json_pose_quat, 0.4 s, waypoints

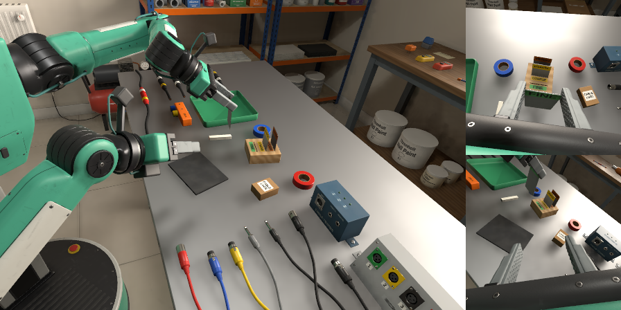R 508 235 208, 11 88 -46, 87 14 48, 62. L 474 495 196, 61 49 -62, 62 -78 0, 50. Camera 816 -135 580, -35 70 -62, 86 50 7
{"right": {"position": [0.508, 0.235, 0.208], "rotation": [0.219, -0.458, -0.723, -0.469], "gripper": 0.062}, "left": {"position": [0.474, 0.495, 0.196], "rotation": [0.144, -0.850, -0.297, -0.411], "gripper": 0.050}}

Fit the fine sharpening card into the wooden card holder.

{"right": {"position": [0.508, 0.236, 0.208]}, "left": {"position": [0.509, 0.526, 0.193], "gripper": 0.042}}
